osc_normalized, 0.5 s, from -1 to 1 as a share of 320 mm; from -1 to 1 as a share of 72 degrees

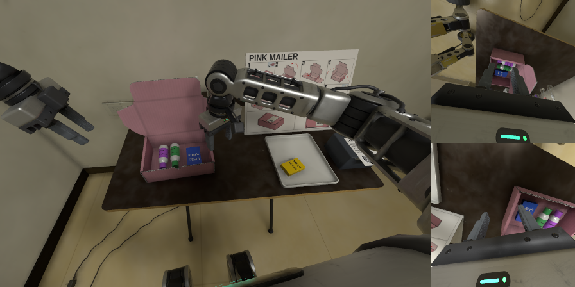R 448 -100 116, 1 0 -100, -45 90 -1, 63. L 460 242 211, -1 -34 -94, 100 -4 0, 36. Base. Head -12 50. Camera 115 -16 509, 63 -13 -77, -21 -98 0

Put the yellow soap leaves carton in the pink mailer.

[-0.110, -0.323, -0.043, -0.002, 0.003, 0.483, -0.14, 0.000, 0.000, 0.000, 0.000, 0.000, 0.000, 0.34, 0.000, 0.000, 0.000, 0.000, 0.000]
